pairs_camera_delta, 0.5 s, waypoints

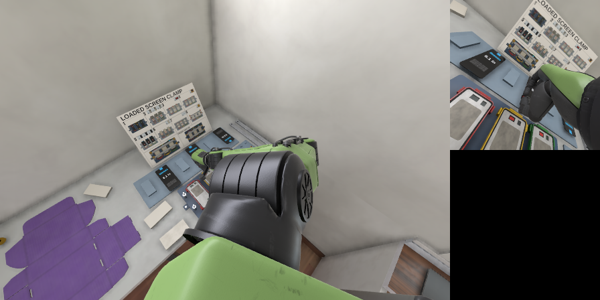R -124 78 833, -7 49 87, -71 -63 30, 0, tips 18 35 106, 19 54 109, 7 45 65, -10 42 57. Base. Head -68 53. Camera 780, 0 -61 -79

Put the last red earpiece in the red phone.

position x=-41 y=+60 z=-56 rotation rx=-4.7 ry=+2.6 rz=+2.4 thumb thumb_x=+1 thumb_y=+5 thumb_z=-2 index index_x=+1 index_y=-4 index_z=-2 middle middle_x=+0 middle_y=+0 middle_z=+0 ring ring_x=+0 ring_y=+0 ring_z=+0 | base forward=+0 left=+0 turn_left=+0.0 | head pan=+0.1 tilt=+0.0
